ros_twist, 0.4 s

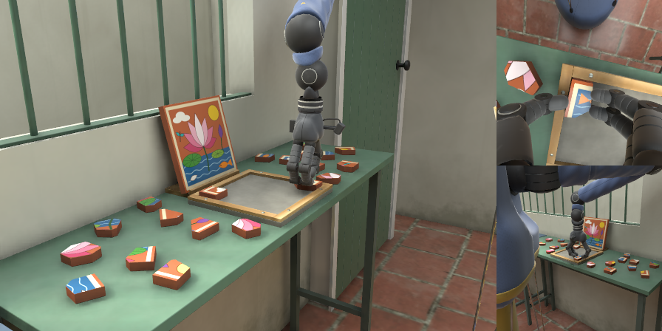R 524 -332 831, 2 -1 -100, 51 86 0, 33, tips 0 -28 159, 15 27 160, -15 27 160. Base. Camera 753 712 1189, -7 -96 -28, -100 8 -2

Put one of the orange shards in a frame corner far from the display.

twist: {linear: {x: 0.001, y: 0.000, z: 0.003}, angular: {x: 0.00, y: 0.00, z: 0.00}}
gripper: {position: 0.035}
thumb: {thumb_x: 0.000, thumb_y: -0.022, thumb_z: 0.008}
index: {index_x: 0.000, index_y: 0.018, index_z: 0.005}
middle: {middle_x: 0.000, middle_y: 0.020, middle_z: 0.006}
cmd_vel: {linear: {x: 0.000, y: 0.000}, angular: {z: 0.000}}
